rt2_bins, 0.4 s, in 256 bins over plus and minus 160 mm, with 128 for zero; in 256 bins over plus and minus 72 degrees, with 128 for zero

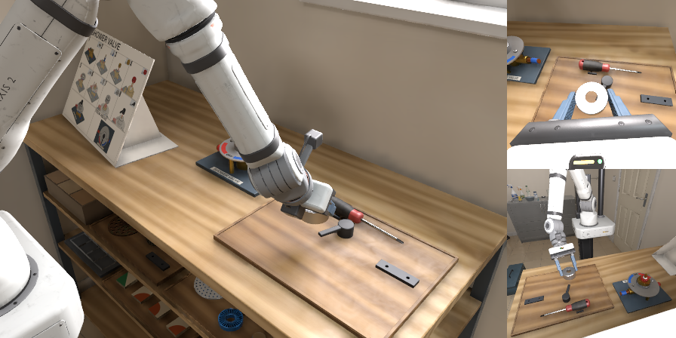R 591 -230 109, 68 15 -71, 21 -98 0, 58. Base. Camera -15 -664 639, 61 60 -52, 70 -72 -1

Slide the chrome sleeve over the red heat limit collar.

0 158 204 147 128 130 141 142 128 128 128
